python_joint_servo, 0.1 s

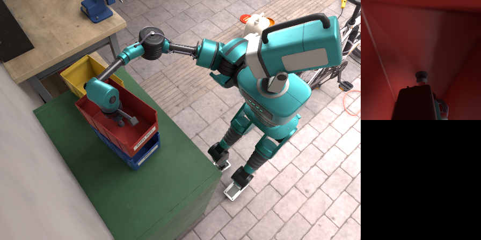R joints 128 50 -104 68 -74 95 -102, 501 -279 140, -5 8 -100, -87 -49 1, 0. Torso joints 432. Camera 620 198 963, -32 -38 -87, -77 64 0
arm.servo_j([2.240, 0.870, -1.815, 1.185, -1.296, 1.658, -1.776])
arm.gripper.move(0.000)
torso.move(0.432)

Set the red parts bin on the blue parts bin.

arm.servo_j([2.235, 0.867, -1.815, 1.182, -1.296, 1.654, -1.775])
